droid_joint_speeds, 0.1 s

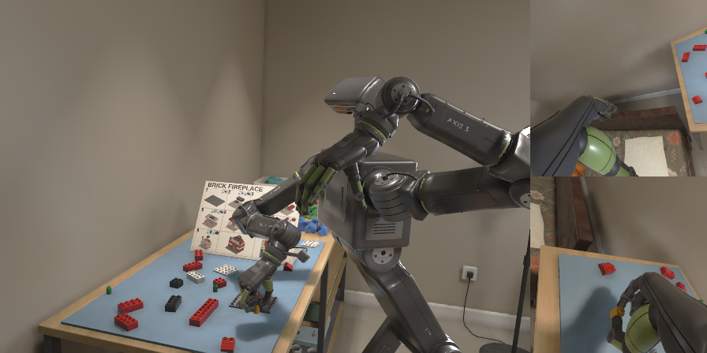R joints 55 11 -90 117 19 -93 79, 342 81 856, 0 0 -100, 94 34 0, 4, tips 18 33 106, 18 59 108, 6 45 63, -10 42 57, -22 42 51. L joints 59 119 -19 123 115 -80 21, 276 403 1228, 0 0 -100, -100 0 0, 96, tips 15 12 123, 21 -106 124, 4 -106 125, -13 -107 122, -28 -104 102. Torso joints 439. Base. Camera 567 1095 1410, -23 -96 -18, -97 23 3

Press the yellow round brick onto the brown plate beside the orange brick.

[-0.12, 0.44, -0.01, 0.53, -0.19, -0.35, 0.37, 1.00, 0.000, 0.000, 0.000, 0.000, 0.000, 0.000, 0.000, 0.000, 0.000, -0.009, 0.007, -0.008, 0.000, 0.000, 0.000, 0.01, 0.00, -0.02, 0.00, 0.00, 0.00, -0.01, 0.00, 0.000, 0.000, 0.000, 0.000, 0.000, 0.000, 0.000, 0.000, 0.000, 0.000, 0.000, 0.000, 0.000, 0.000, 0.000, 0.001, 0.000, 0.000, 0.00]
